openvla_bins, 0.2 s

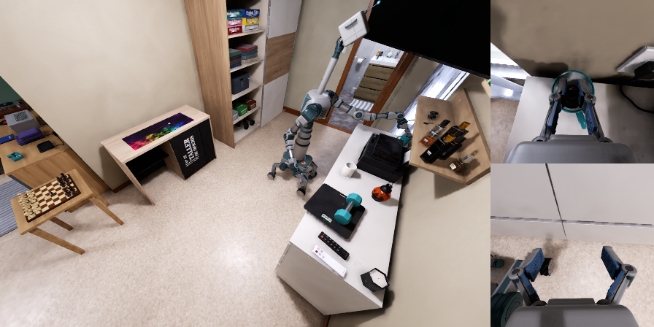R 624 195 1695, 62 76 20, -54 59 -59, 96. L 1539 -274 1534, 62 77 16, -57 58 -58, 18. Base. Camera 1789, 0 -70 -71

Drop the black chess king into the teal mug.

128 128 128 128 128 128 255 129 128 129 128 128 128 1 128 128 128
